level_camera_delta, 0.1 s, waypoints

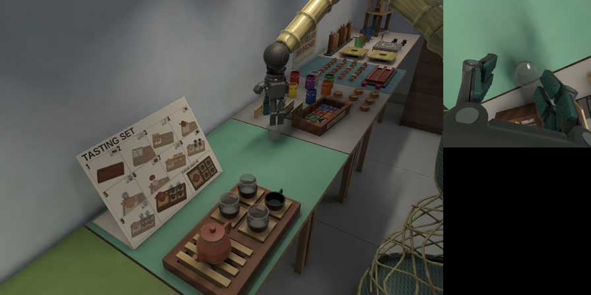R 169 595 1091, 0 100 0, -18 0 98, 71. Camera 1460, -2 56 83, 100 4 0

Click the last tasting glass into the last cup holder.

R507518528500497500500
